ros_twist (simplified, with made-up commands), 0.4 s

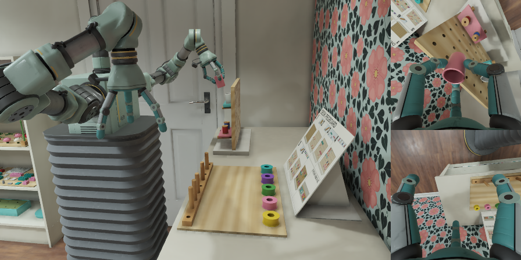R 304 -409 351, 0 0 -100, 57 82 0, 142, tips 0 -82 147, 71 41 147, -71 41 147. L 408 457 370, 48 -5 -87, -86 18 -49, 36, tips 0 25 146, 23 -13 146, -23 -13 146. Base. Camera 610 -1083 530, -20 94 -26, 98 20 -5

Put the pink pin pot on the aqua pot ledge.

right_twist: {linear: {x: 0.000, y: 0.001, z: 0.000}, angular: {x: 0.00, y: 0.00, z: 0.00}}
right_gripper: {position: 0.142}
right_thumb: {thumb_x: 0.000, thumb_y: 0.000, thumb_z: 0.000}
right_index: {index_x: 0.000, index_y: 0.000, index_z: 0.000}
right_middle: {middle_x: 0.000, middle_y: 0.000, middle_z: 0.000}
left_twist: {linear: {x: -0.014, y: 0.242, z: -0.023}, angular: {x: -0.01, y: 0.12, z: 0.11}}
left_gripper: {position: 0.021}
left_thumb: {thumb_x: 0.000, thumb_y: 0.000, thumb_z: 0.000}
left_index: {index_x: 0.002, index_y: -0.002, index_z: 0.002}
left_middle: {middle_x: 0.000, middle_y: 0.000, middle_z: 0.000}
cmd_vel: {linear: {x: 0.000, y: 0.000}, angular: {z: 0.000}}
